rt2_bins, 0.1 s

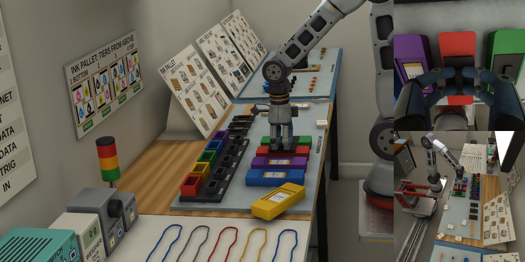R 644 -56 844, 0 0 -100, -2 -100 0, 10, tips 18 -14 130, 18 12 130, -18 13 129, -18 -13 130. Base. Camera 406 1586 1506, 28 -90 -33, -96 -26 -11

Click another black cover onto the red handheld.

0 128 128 127 128 128 128 255 128 128 128 128 128 128 128 128 128 128 128 128 128 128 128
